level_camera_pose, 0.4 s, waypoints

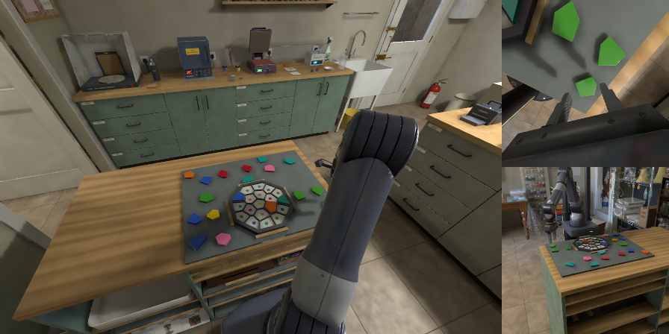R 324 615 506, -1 100 0, 41 0 91, 56. Base. Camera 1532, 0 66 75, 100 0 0
R581654376499600500541500591056 B500500500

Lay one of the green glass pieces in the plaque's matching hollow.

R583656377500600500542500591056
